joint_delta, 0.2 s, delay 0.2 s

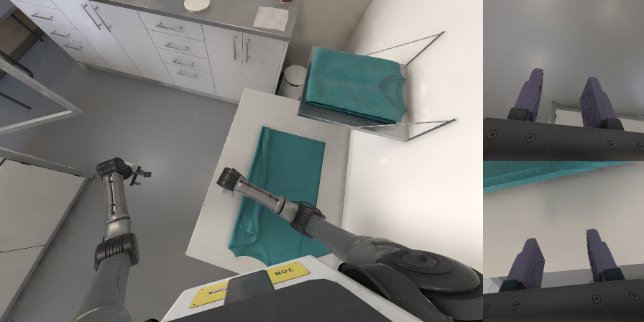R joints 11 4 -49 94 11 -98 -12, 343 7 65, 0 0 -100, -88 47 0, 53. L joints 19 25 -2 65 24 -86 53, 500 453 53, 0 0 -100, -88 47 0, 47. Torso joints 492. Base. Head -14 72. Camera 210 -12 852, 30 -7 -95, -23 -97 0

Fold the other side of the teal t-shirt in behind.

R500500499500499500500500 L499500500502500500500500 B500500365 E500554
